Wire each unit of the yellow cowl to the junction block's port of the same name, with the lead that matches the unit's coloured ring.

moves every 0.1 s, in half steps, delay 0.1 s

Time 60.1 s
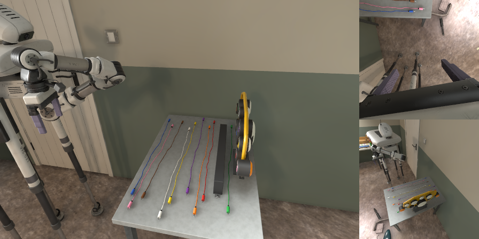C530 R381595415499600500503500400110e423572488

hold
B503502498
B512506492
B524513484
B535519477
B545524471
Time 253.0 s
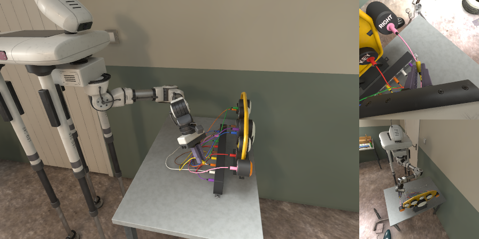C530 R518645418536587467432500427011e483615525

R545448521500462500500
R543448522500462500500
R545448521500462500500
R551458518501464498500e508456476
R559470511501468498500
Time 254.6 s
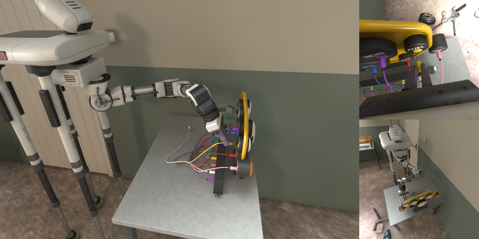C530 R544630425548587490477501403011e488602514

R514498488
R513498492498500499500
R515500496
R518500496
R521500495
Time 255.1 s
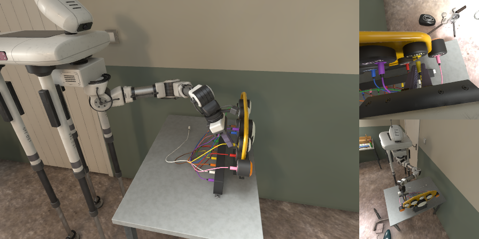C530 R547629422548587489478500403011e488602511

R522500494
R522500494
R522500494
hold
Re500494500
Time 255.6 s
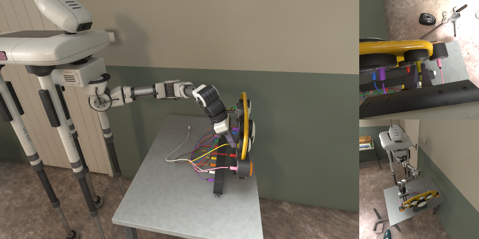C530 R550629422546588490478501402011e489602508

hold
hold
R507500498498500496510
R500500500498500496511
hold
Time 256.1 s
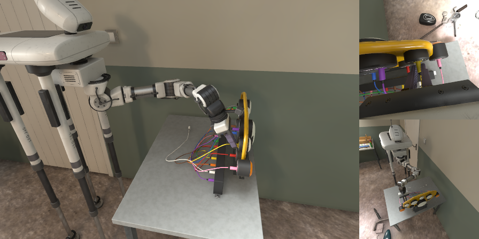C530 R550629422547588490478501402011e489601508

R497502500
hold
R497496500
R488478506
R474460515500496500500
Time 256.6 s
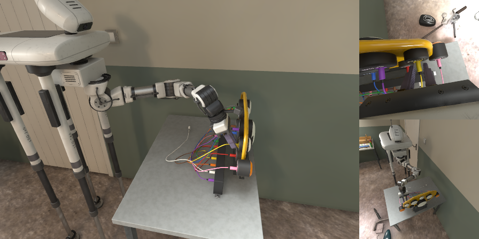C530 R550629422548587490478500402022e489601509

R456462542500484500500e491478536
R443476570500474500500e484482555
R439490589500468500500e479492569
R437498595502466501500e472484571
R439498596502464501500e462446579
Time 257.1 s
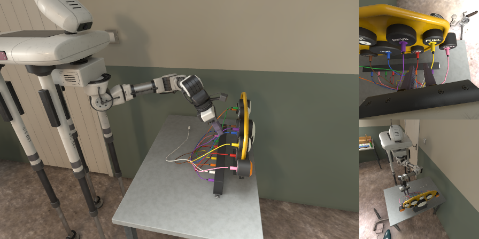C530 R537622437550587499497500400022e486598520

R436504597502462501500e453434577
R440506598500462500500e447430575
R445514598500462503500e449456569
R450518598500462503500e448460564
R455526598500462503500e444466558
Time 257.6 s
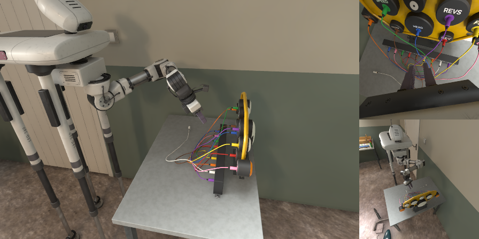C530 R521624466547587517533501406022e471582543

R460532597502462501500e446482557
R466540597502462501500e454504553
R474546595500462500500e458516551
R481552593499462502500e459522549
R485560591499464502500e461520543
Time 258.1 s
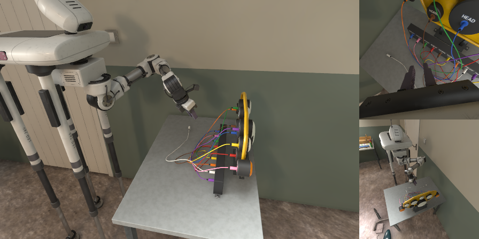C530 R513633488540586531560501420022e461582555

R489564589502464501500e459496532
R493568587502464501500e463494527
R496570586500464500500e468514526
R497568588500464500500e471530529
R496570586500466500500e473536527
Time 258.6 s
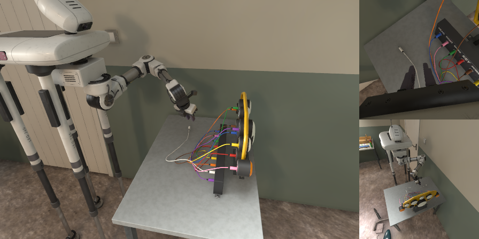C530 R511651512527587542583501444022e451584564

R497568585500466500500e475536524
R497568585500464500500e476536522
R496570586500464500500e479538519
R495568584500466500500e478538516
R495560574500470500500e482534511
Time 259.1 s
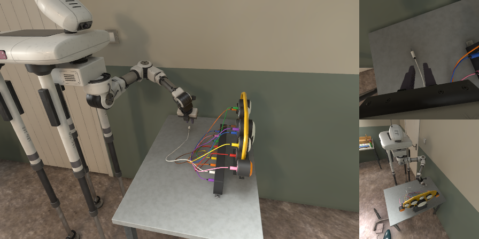C530 R510669534512587548596501473022e444594570

R496550559500474500500e484530511
R498528536500484500500
R499510514
R500502503
hold
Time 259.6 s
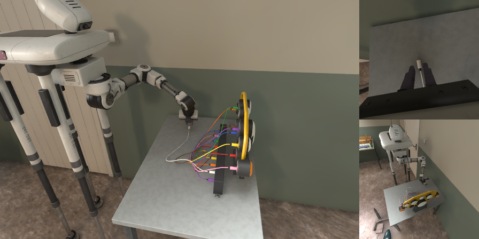C530 R510678545504587550599502489022e441600572

R500500500
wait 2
R498516506
R498532513501500498500
R498538513
R500536507500500500495
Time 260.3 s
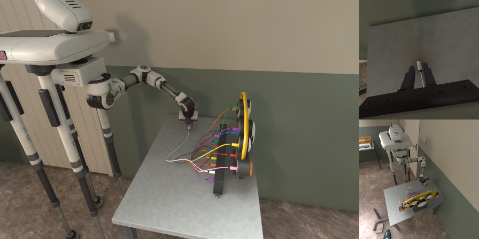C530 R509681546505586550599501489022e441602573

R499532502
R500528500e505510496
R500516500
hold
hold
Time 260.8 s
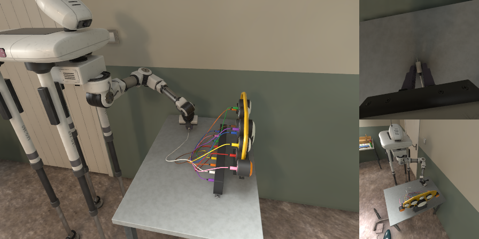C530 R509688547505586550599501489017e441606572

R498504499500500500483
hold
hold
hold
hold
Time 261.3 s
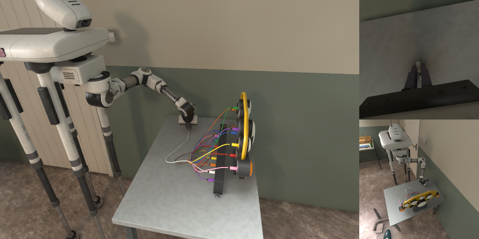C530 R509688547505586551599501489010e441606572

hold
R502476494500502500500
R504448488500504500500
R510418473500512500500
R519406454500522500500e510444493
R527408440500532500500e520440487
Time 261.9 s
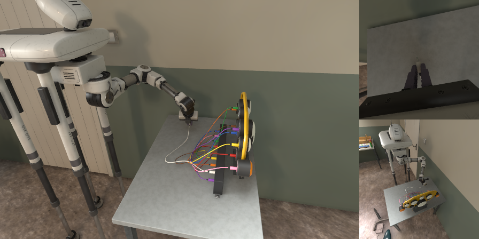C530 R511676543508586550598501482010e441601572

R532414434500538500500e522448484
R534414431500538500500e521452481
R532418429500538500500e521458481
R534416428500540500500e520458480
R534416431500540500500e521456478
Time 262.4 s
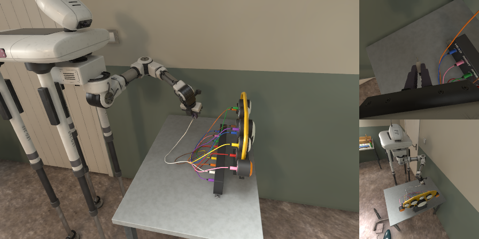C530 R520651523526586544585501447010e447585567

R532420429500538500500e519464477
R532420429500538500500e519466477
R532430434500538500500e518472479
R532438437498538499500e517478480
R531450441498540499500e516486482
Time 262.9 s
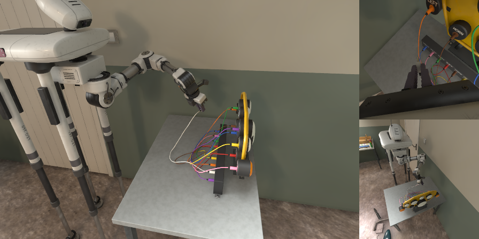C530 R527633507537587533565501424010e452578562

R530458443500540500500e516490485
R530464445500538500500e516494485
R529468447500538500500e516498485
R528474449500540500500e517504487
R530476450498540499500e517506487
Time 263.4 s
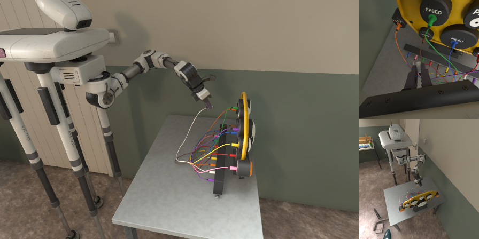C530 R535622491547587516530501405010e457575557

R528480451498538499500
R528480451500538500500
R527480450500538500500
R530482450500538500500
R538490451498538499500e527512477
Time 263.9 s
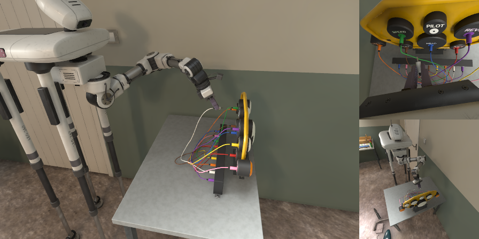C530 R542618479549587500499501400010e461578554

R546500455498534499500
R548512466500522500500
R544518478500510500500
R527514490
R511506498
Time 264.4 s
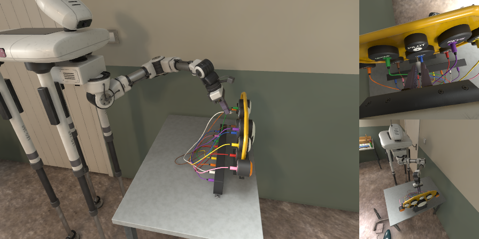C530 R553619470547587489478500402011e469582547

hold
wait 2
R500500500
hold
hold
R508500493
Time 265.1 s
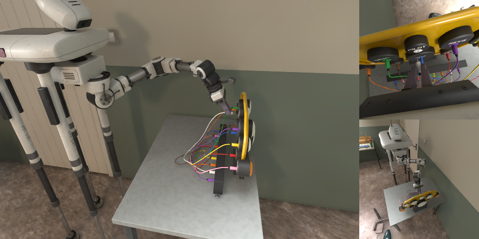C530 R554620470548587489478500402011e470583546

R513498490501500498500
R514500488
R513500492
R515500494
R518498496e507494488
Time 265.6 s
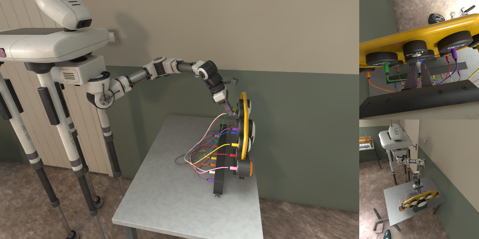C530 R557620468548587490478501402011e472583543

R521500495
R522500494
R521500495
R521500495
R521500495
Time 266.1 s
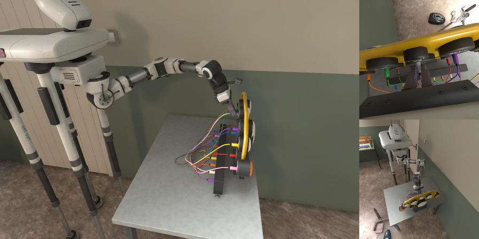C530 R560619467547588490478501402011e474582540

hold
hold
R507500498498500496510
R500500500498500496511
R498500499
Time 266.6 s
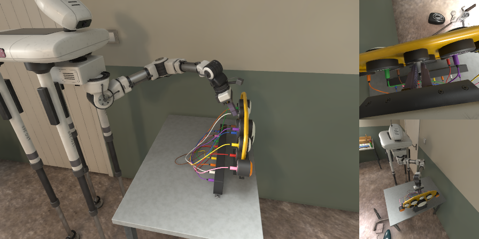C530 R561619467547588490478501402011e474582540

hold
hold
R498496503
R488482503
R472464507502500501505
